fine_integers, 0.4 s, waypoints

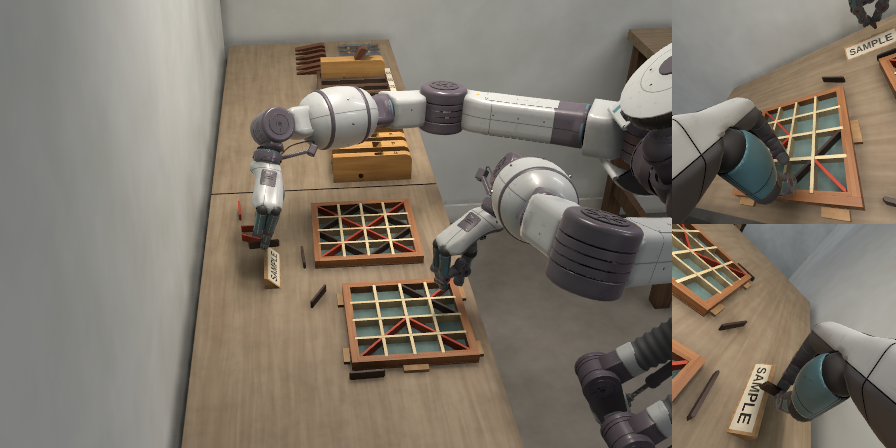R 975 -122 80, 20 8 -98, 7 99 10, 0, tips 21 47 153, 24 69 155, 9 55 85. L 587 66 82, 6 3 -100, -88 -46 -6, 5, tips 22 -39 153, 24 -76 155, 9 -54 93. Base. Camera 898 1373 1109, -5 -83 -55, -100 7 -2
97525,-12189,8045,1108,29401,1327,0,2124,4706,15312,2438,6947,15496,867,5452,8493,58653,6633,8236,-26403,15962,-492,532,2186,-3924,15339,2386,-7571,15486,873,-5420,9313,0,0,0

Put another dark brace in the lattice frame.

88640,-7523,7846,-2393,29708,1787,0,2218,5154,15158,2545,6482,15342,868,5447,8467,57771,-1281,7531,-23594,19999,-725,501,2168,-3884,15336,2375,-7613,15482,797,-5421,9297,-9,6,1
